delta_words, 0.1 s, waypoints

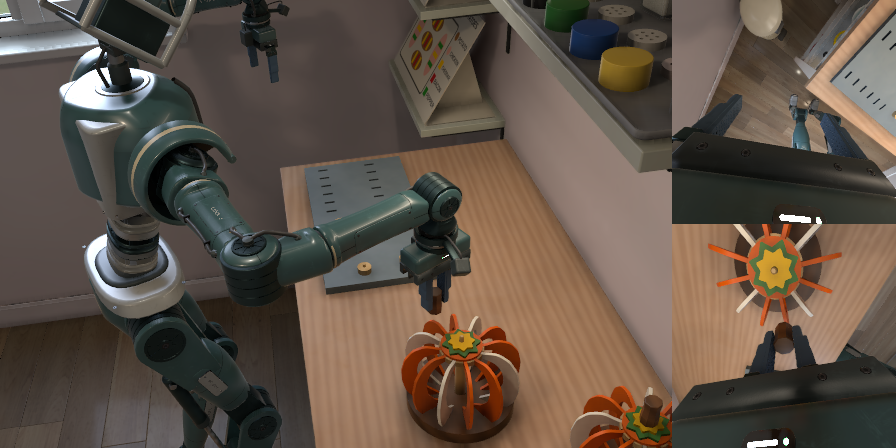R 106 856 945, 0 100 1, -83 0 -56, 24. L -242 795 1779, 0 100 0, 50 0 -87, 110. Base. Camera 1902, -4 59 81, 100 7 0

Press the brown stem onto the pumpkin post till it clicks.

R right 15 up 6 near 26 cw 5 close 24 L down 1 B500500500
